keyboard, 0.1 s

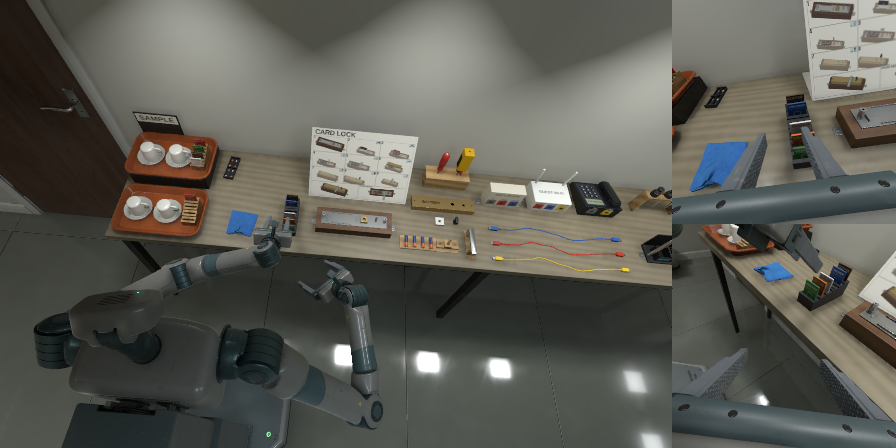R 2 1381 556, -50 66 56, 74 0 67, 118. L -141 1317 747, 4 57 82, 100 1 -6, 57. Base. Camera 1427, 5 87 49, 100 -6 0

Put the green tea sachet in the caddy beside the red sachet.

L> d4 f7 w2
